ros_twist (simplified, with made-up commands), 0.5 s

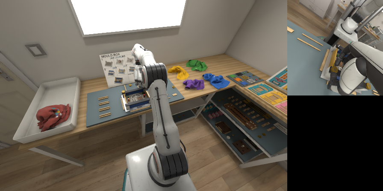R 613 -89 81, 1 1 -100, -99 13 -1, 14, tips 25 42 154, 26 90 156, 9 64 90, -14 61 80, -31 60 73. Base. Camera 17 129 669, 64 -23 -74, -34 -94 0

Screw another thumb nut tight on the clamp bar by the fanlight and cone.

twist: {linear: {x: -0.005, y: -0.004, z: 0.002}, angular: {x: 0.01, y: 0.01, z: 2.14}}
gripper: {position: 0.016}
thumb: {thumb_x: 0.000, thumb_y: 0.002, thumb_z: 0.000}
index: {index_x: 0.000, index_y: 0.000, index_z: 0.000}
middle: {middle_x: 0.000, middle_y: -0.001, middle_z: 0.018}
ring: {ring_x: 0.000, ring_y: -0.008, ring_z: 0.019}
little: {little_x: 0.002, little_y: -0.007, little_z: 0.016}
cmd_vel: {linear: {x: 0.000, y: 0.000}, angular: {z: 0.000}}
